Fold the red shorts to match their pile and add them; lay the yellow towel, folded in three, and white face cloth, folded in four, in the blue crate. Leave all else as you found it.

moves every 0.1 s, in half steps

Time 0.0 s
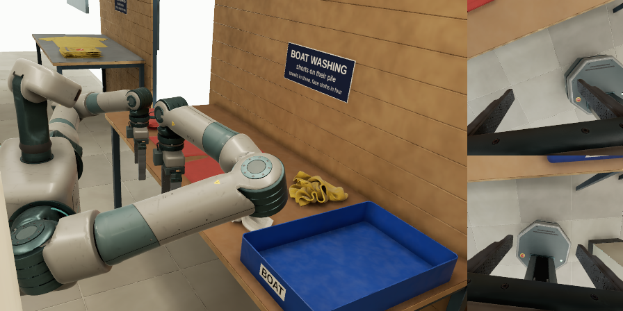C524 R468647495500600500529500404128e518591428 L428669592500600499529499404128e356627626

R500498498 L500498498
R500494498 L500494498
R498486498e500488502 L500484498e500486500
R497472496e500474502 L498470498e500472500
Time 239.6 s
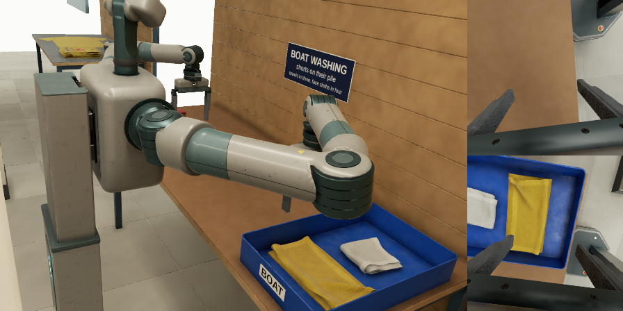C524 R558638494502600500413501452125e551578410 L467640655501600500413501451128e388582685

R470494489
R487496494498500502500 L495496495
hold
hold
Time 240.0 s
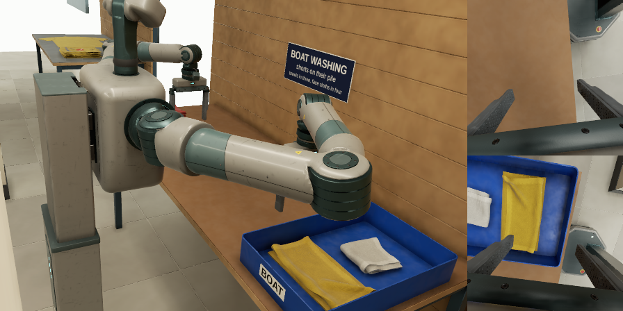C524 R555637493500600499412500452125e550578409 L466639654500600500413500451128e387582685

hold
hold
hold
hold
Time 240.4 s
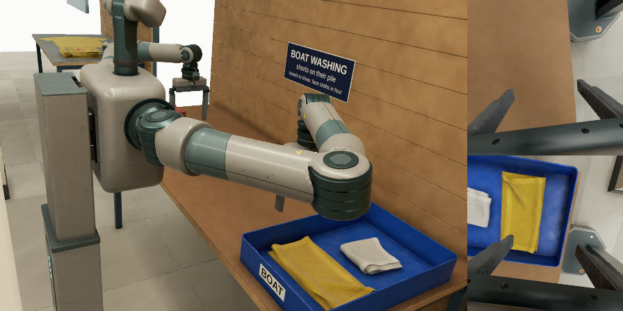C524 R555637493500600499412500452125e550578409 L466639654500600500413500451128e387582685

L498500500
hold
hold
hold
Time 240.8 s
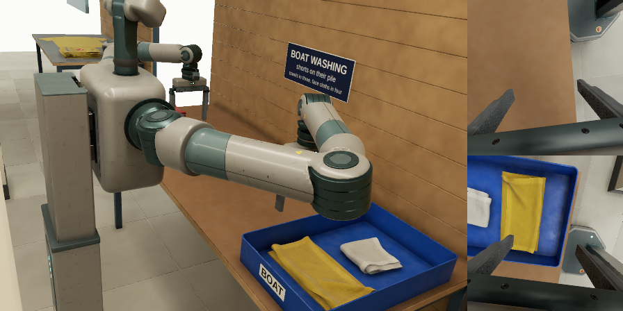C524 R555637493500600499412500452125e550578409 L466640654500600500413500451128e387582684

L498498498
done
